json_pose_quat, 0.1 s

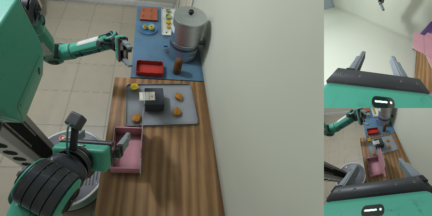R 441 -247 560, 21 72 -66, 98 -12 18, 110. L 467 208 401, 46 -83 31, -1 -36 -93, 70. Base. Camera 540 -466 1043, 8 54 -84, 100 -1 9
{"right": {"position": [0.441, -0.247, 0.560], "rotation": [0.209, -0.657, -0.630, -0.357], "gripper": 0.110}, "left": {"position": [0.467, 0.208, 0.401], "rotation": [0.129, -0.197, 0.552, -0.800], "gripper": 0.070}, "base": [0.000, 0.000, 0.000]}

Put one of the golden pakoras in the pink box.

{"left": {"position": [0.475, 0.208, 0.397], "rotation": [0.077, -0.281, 0.470, -0.833]}}
